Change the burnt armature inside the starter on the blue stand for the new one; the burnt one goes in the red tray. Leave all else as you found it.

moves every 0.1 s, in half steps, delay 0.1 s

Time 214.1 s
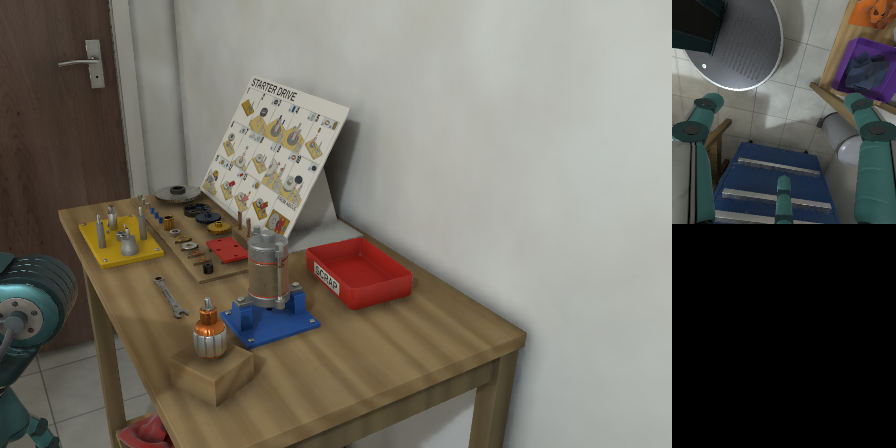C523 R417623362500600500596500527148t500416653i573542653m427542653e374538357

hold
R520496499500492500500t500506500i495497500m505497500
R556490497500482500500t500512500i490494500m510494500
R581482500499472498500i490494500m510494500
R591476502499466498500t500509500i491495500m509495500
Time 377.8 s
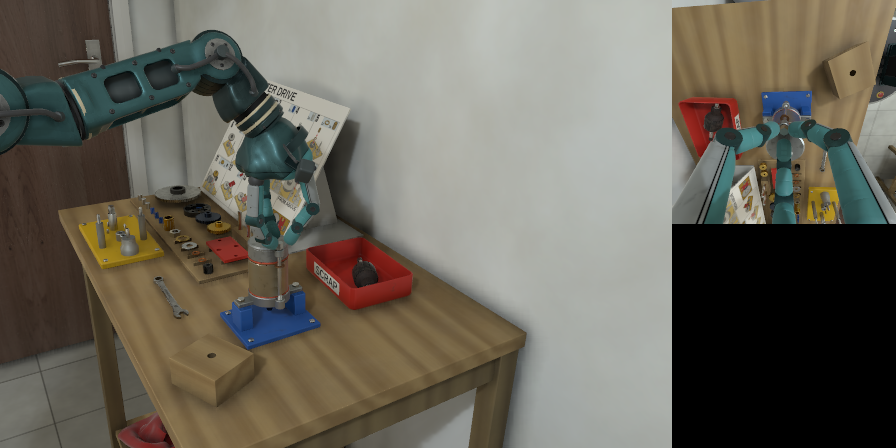C523 R480582443503600503401504490013t500485652i513507652m487507652e409531397

R503500500500468497500
hold
R500502500500500500500
hold
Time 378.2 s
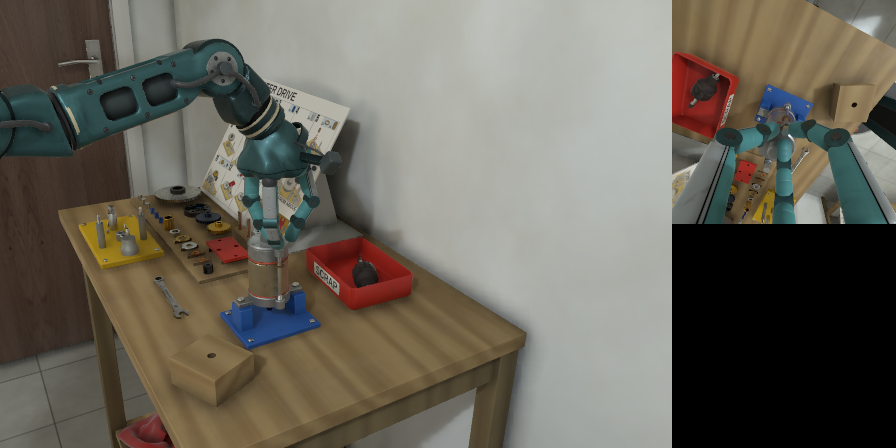C523 R480582443504600504410506458014t500485652i513508652m487507652e409532394

R499500498t500502500i499500500
R499506498t500505500i497498500m503498500
R499514498500504500500
R499514498501534502500i496498500
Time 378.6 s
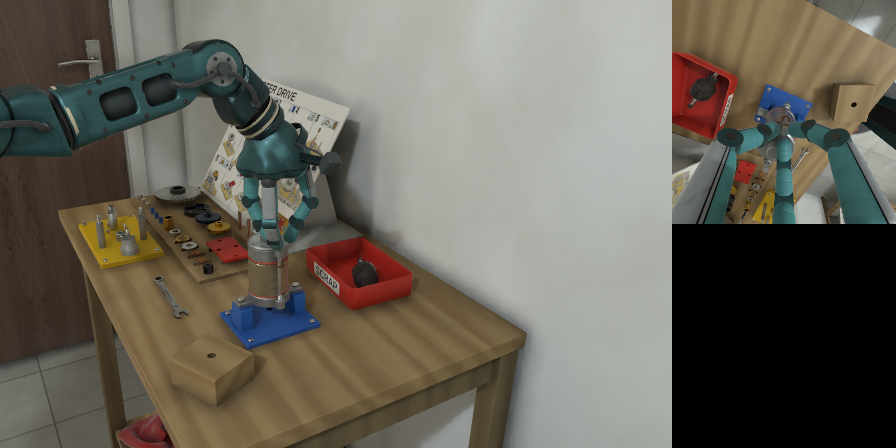C523 R480583443504600504410505458012t500487652i512507652m487507652e409532394

R500508500503572503500t500502499i497499499m502499499
R498504501503594503500t500507496i493496496m506496496
R500502500503602503500t500511493i489493492m511494493
R501502502503602503500
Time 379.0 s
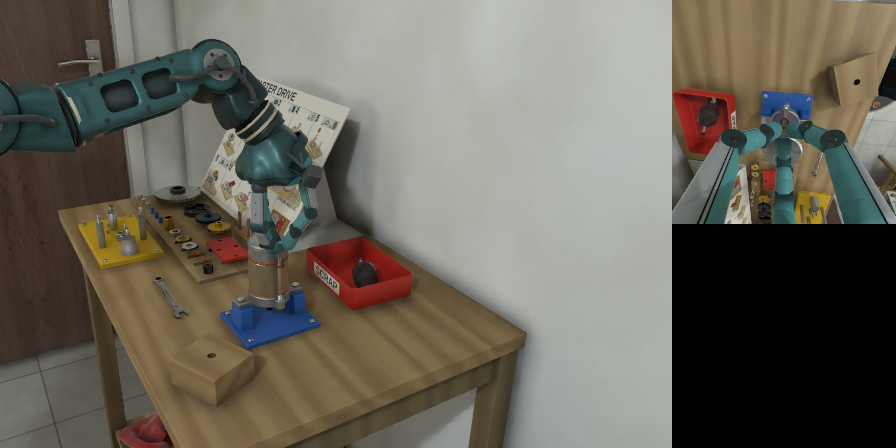C523 R480584442504600504400504498007t500488653i510506652m490506651e409531398

R501502502503602503500
R500500503503602503500t500510495i490494494
R498500501503602503500
R500500503504600505500
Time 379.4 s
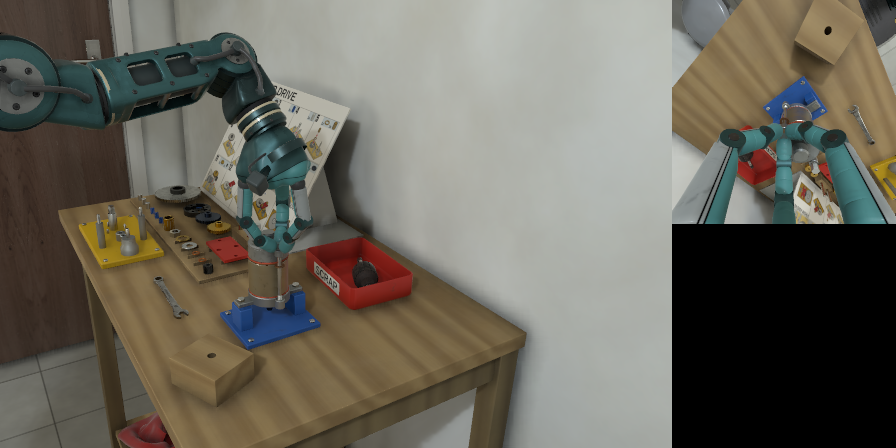C523 R480585442504600503431501573005t500489652i509505651m491505651e419522409

R501500502505600503500
R501500502505602503500
R500498503504600505500t500508496i492494495m508494495
R501494502504568502500t500503498i497498498m504498498
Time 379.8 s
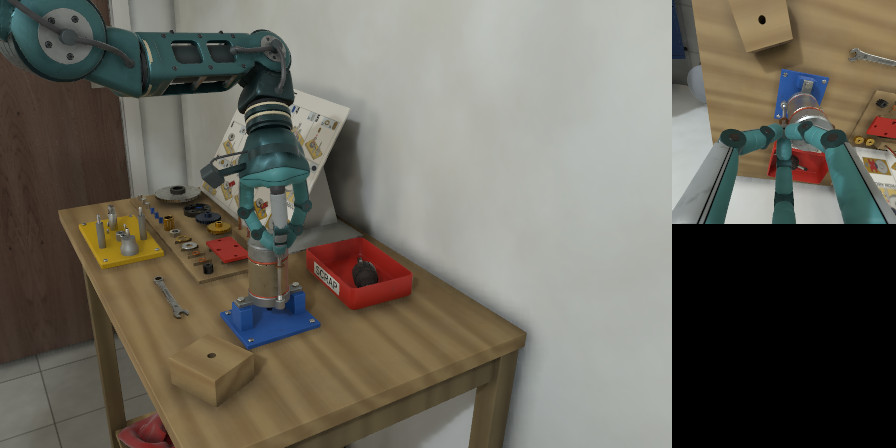C523 R480585442505600504488497599005t500489651i509505651m490506651e427513415

R500486500503526497500t500499500i501500500m500500499
R500484500500466494500m499500500
R498490501498414494500t500499500i501500500m498501500
R497498500493386495500m499501501
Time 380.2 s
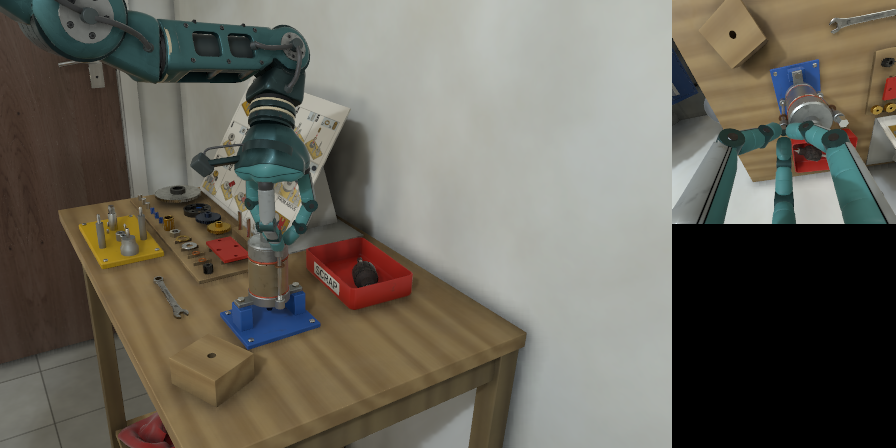C523 R480582443507600505500495600007t500488652i510506651m490506650e426514414

R499500498492380496500t500498500m499501501
R502502499490378498500t500498500i502501501m499501501
R502502499490378498500t500498500i502501501m498501501
R500500497493380498500i502501501
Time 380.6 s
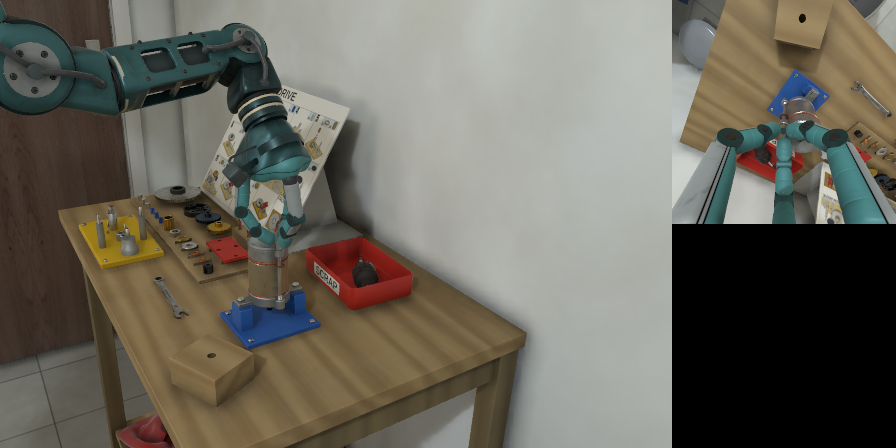C523 R480583443504600504423501564011t500486652i511507651m489507652e415526405

R497500497495380497500i502501501m498501501
R497500497496382495500t500499501
R499500498496386495500i500500501
R503506500496418495500t500504500i496498500m504498500
